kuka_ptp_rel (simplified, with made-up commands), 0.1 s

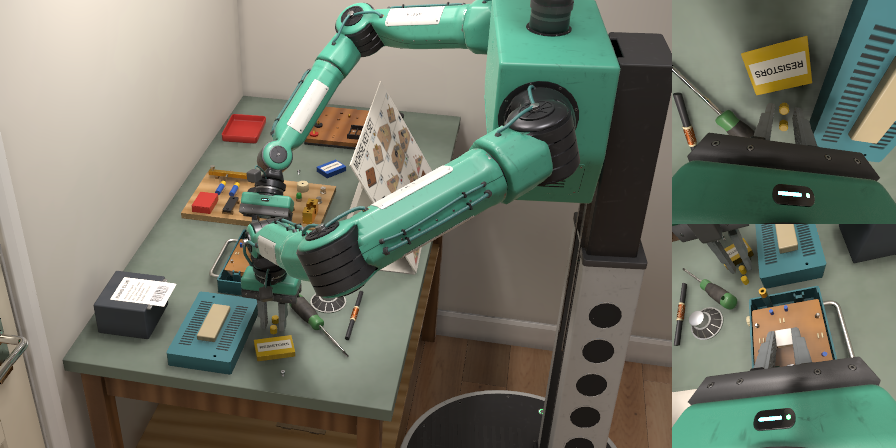R joints 78 28 -117 83 132 -22 114, 612 -23 60, 7 70 -71, 99 -11 0, 23. L joints 73 36 -108 94 73 -64 -32, 553 179 24, 0 0 -100, 99 -11 0, 28. Torso joints 763. Base. Camera 278 1639 1245, 8 -83 -55, -100 -10 0

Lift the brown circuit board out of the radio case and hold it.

R: PTP_REL {A1 1.04, A2 0.27, A3 -0.35, A4 0.91, A5 -0.15, A6 0.01, A7 0.88}
R: GRIP(0.0)
L: PTP_REL {A1 1.74, A2 0.79, A3 0.46, A4 1.87, A5 1.16, A6 -1.47, A7 0.35}
